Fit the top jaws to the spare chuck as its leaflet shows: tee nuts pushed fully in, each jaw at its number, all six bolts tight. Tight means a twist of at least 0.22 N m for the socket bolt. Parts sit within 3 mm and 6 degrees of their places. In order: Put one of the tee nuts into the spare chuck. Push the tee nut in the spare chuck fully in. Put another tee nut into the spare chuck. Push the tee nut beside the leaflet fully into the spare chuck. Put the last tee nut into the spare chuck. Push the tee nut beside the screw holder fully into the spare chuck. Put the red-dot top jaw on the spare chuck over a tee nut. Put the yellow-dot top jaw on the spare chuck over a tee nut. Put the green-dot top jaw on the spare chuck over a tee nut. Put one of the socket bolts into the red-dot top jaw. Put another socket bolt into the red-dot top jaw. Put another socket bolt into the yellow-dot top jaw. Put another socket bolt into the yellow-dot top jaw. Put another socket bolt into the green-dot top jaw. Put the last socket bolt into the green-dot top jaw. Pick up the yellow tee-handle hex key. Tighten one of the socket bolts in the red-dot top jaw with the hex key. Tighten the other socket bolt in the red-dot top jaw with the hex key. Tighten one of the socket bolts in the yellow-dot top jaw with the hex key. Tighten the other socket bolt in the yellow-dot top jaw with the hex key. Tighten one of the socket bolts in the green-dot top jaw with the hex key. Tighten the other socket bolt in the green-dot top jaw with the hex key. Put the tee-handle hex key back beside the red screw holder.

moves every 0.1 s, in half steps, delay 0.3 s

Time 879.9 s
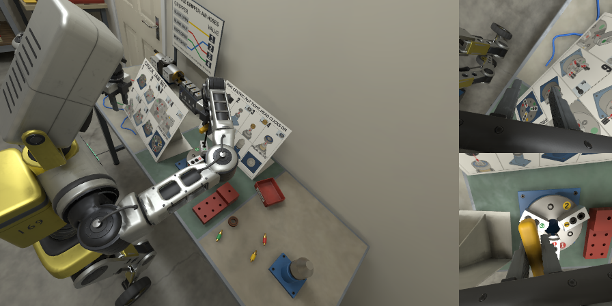C549 R506654404500600500556500417017e515610334 L415655422500600500540500592043e346616434

R500500500500566500500
R500500500500522500500
hold
hold
R500500500500544500500
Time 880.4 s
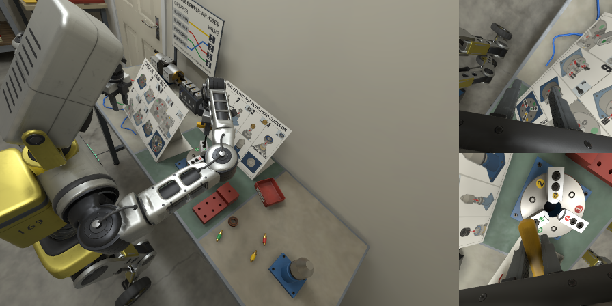C549 R506654404500600500486500401017e515610334 L415655422500600500540500592043e346616434

R501500498500590500500e500490497
R501500498500604500500
R500500500500604500500
R500500500500604500500
R498500499500606500500
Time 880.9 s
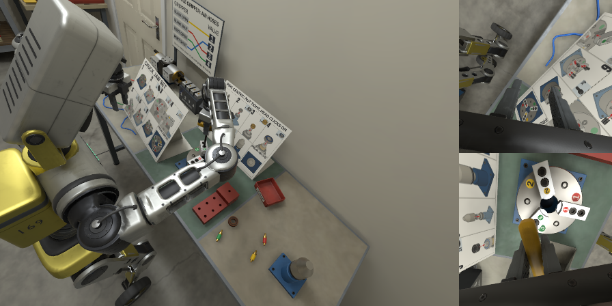C549 R506654404500600500445500417017e515608333 L415655422500600500540500592043e346616434

R498500499500606500500
R500500500500606500500
R500500500500606500500
R500500500500604500500e496486499
R500500500500604500500
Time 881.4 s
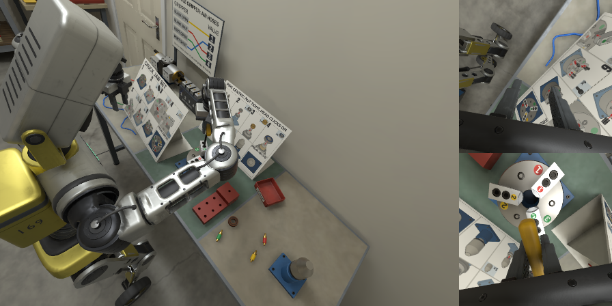C549 R506654404500600500401500512017e515607333 L415655422500600500540500592043e346616434

R500500500500606500500
R500500500498606499500
R500500500498604499500
R500500500500604500500
R500498497500602500500
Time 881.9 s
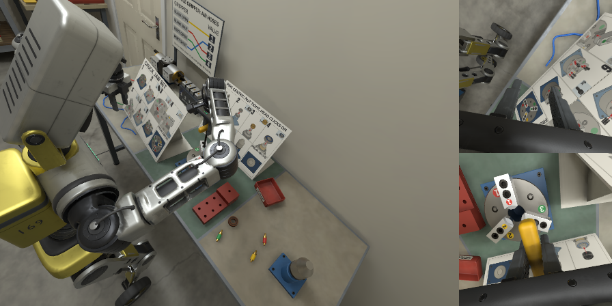C549 R506654404500600500449500586017e514604333 L415655422500600500540500592043e346616434

R498498499500588500500
R500498500498570499500
R500498500497562500500
R501498498500562500500
R500498497500562500500
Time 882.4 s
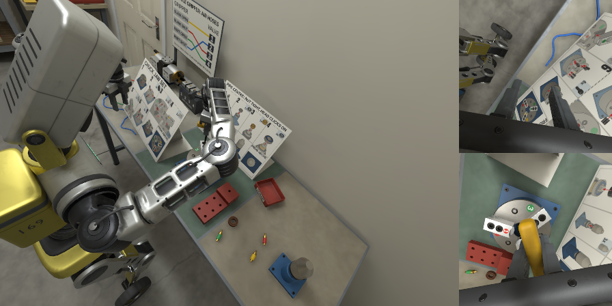C549 R506654404500600500536500593017e513602333 L415655422500600500540500592043e346616434

R498498499500560500500
R500498500500546500500
R500498500500532500500
R498498499498526499500e494490500
R498498499498524499500
